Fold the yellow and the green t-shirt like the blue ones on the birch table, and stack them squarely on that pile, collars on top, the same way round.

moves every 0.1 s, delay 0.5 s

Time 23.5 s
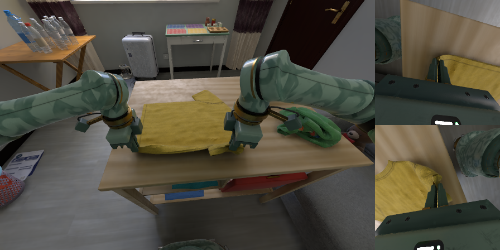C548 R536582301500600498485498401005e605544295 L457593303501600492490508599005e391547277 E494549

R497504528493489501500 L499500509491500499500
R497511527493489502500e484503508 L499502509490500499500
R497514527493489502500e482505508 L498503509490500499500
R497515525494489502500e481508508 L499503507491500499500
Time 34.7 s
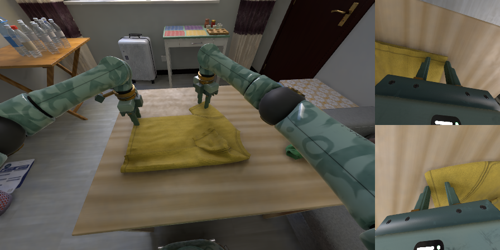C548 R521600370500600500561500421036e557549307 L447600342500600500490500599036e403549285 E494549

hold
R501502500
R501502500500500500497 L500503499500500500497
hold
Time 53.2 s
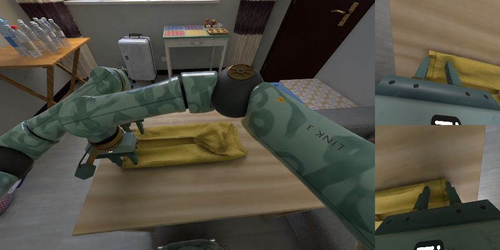C548 R452600295500600500401500490040e523533298 L450600325500600500599500510040e399565277 E494549

hold
R500503500499500500497 L500504499499500500497
hold
R500502500500500500497 L501504500500500500497
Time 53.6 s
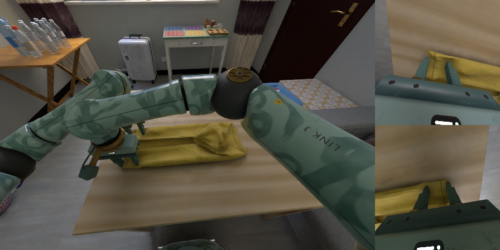C548 R453601295500600500401500490040e523534298 L450601325500600501599500511039e399566277 E494549

L500504500500500500497
R500503500500500500497 L500504499500500501497
L499504499500500501497
R501502500500500500497
L499504500499500500497
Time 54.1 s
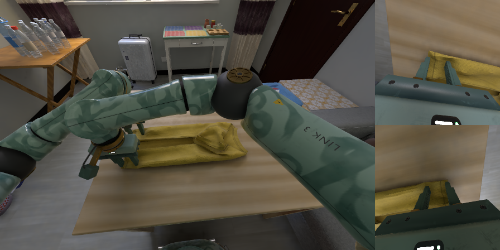C548 R452601295500600500401500489035e523534299 L450601325500600500599499511036e399566278 E494549

R500503500500501499497
L500504499500500500497
R500502500500500500497
L499504500500500500497
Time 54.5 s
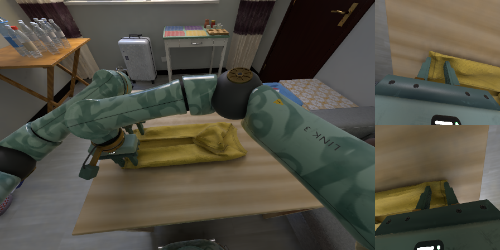C548 R452601295500600500401500489030e523534299 L450601325500600501599500511032e400566278 E494549

R500503500500500500497
L499504499500500501497
R500502500500500499497
L499504500499500500497
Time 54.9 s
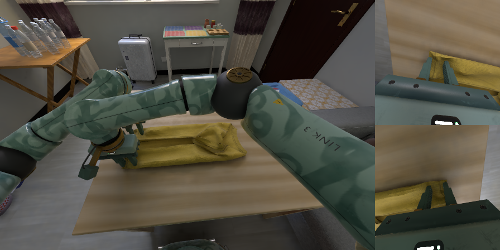C548 R453601295500600500400500490026e523534298 L450601325500600500599499511028e400566278 E494549

R500503500500500500497 L499504500499500500500
L499504499500500500497
R500502500500500500497
L499504500500500501497
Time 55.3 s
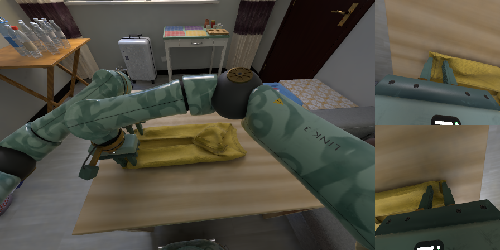C548 R453601295500600500401500490022e523534298 L450601325500600501599500510025e399566278 E494549

R500502500500500500497
L499504499500500501497
R500502500500500500497
L499504500499500500497
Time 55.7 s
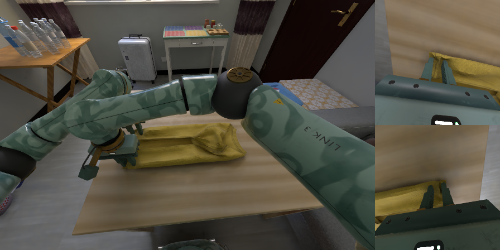C548 R453601295500600500401500490018e523534298 L450601325501600500599499511021e399566277 E494549

R500502500500500500497
L499504500500500500497
R500502500500500500497
L499504499500500501497
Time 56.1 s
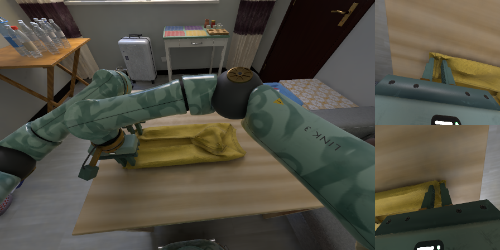C548 R453601295500600500401500490014e523534299 L450601325500600501599500510019e400566278 E494549

R500502500500500500497
L499504500500500500497
L499504500500500500500
L499504499500500500497
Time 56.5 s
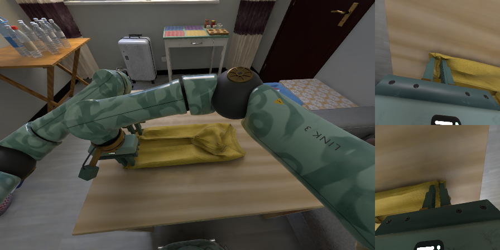C548 R453601295500600500401500490009e523534299 L450601325501600500599499510016e400566278 E494549

hold
L499504500500500501497
hold
L499504499499500500497
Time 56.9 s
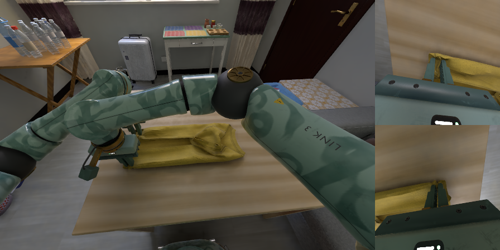C548 R453601295500600501401500490005e523534299 L450601325501600500599499510014e400566278 E494549

hold
L499504499500500500497
hold
hold
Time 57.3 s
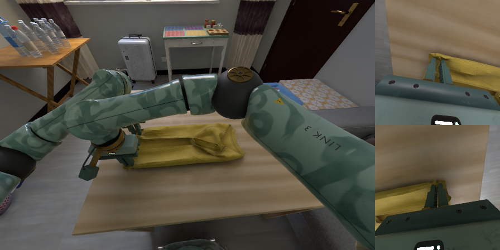C548 R453601295500600501401500490005e523534299 L450601325500600501599500510011e399566278 E494549

hold
hold
hold
hold
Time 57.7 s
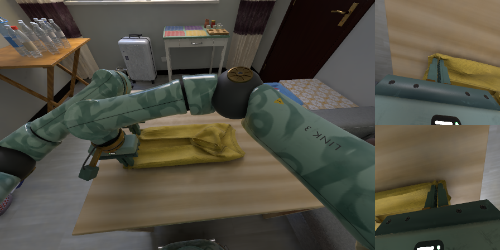C548 R453601295500600501401500490005e523534299 L450601325501600501599499510004e399566277 E494549

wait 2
R502497500 L502499500
R505491500 L504493500
R509485501 L508485501
R511479500 L511479501
R514475501 L514475501
R517473501 L516473501
R520472501 L519471502
R522471501 L522470502
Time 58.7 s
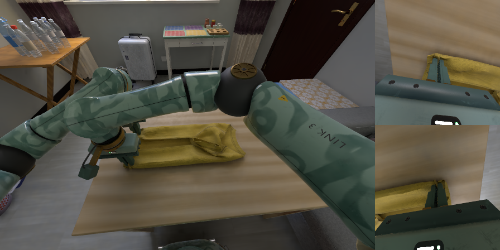C548 R454599295500600500401500490004e525532299 L451599325500600500599499510004e400564278 E494549

R525471502499500500500 L525470502500500501500
R527472502499500502500 L527471502500500503500
R529473503499500503500 L529473502500500504500
R530474503499500504500e538490505 L530474502499500504500
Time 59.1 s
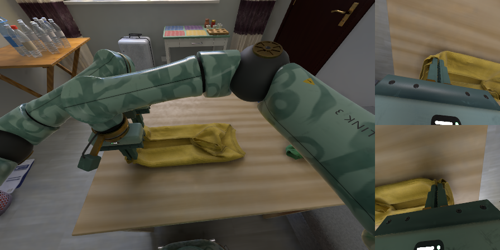C548 R460589295499600501401499490004e531525301 L457589326500600500599500510004e402556283 E494549

R531476503499500504500 L531476502499500504500
R532479503500500504500 L531478502500500504500e533466508
R531481502500500504500 L530480502500500504500e532467505
R529483502499500503500 L528482502500500504500
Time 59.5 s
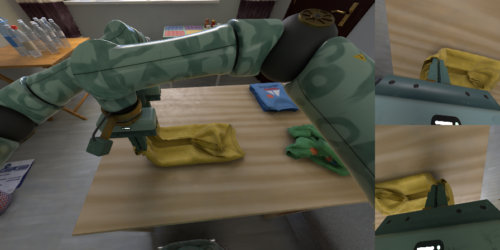C548 R472575297496600500401496490004e545515303 L469575327497600500599503510004e413541290 E494549

R525486502499500503500 L526486502500500503500
R523488502 L523488502500500503500
R519490501500500502500 L519491501
R514493501 L515493500500500501500
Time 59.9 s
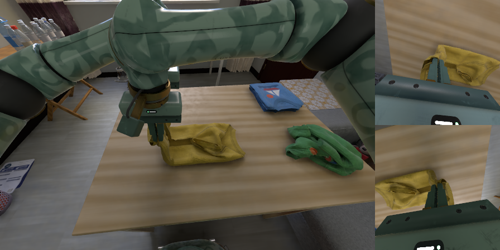C548 R484567298491600500401491490004e558513304 L480567328491600499599509510004e423531294 E494549

R508497501 L508496500
R503499500499500500500
hold
hold
